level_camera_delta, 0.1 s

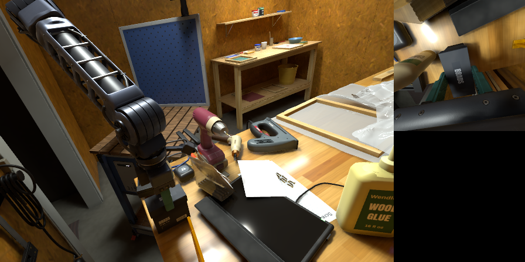R -138 386 356, 0 100 0, 45 0 -89, 49. Camera 1396, -7 49 87, 99 14 0

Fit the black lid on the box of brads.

R500507501500500500497
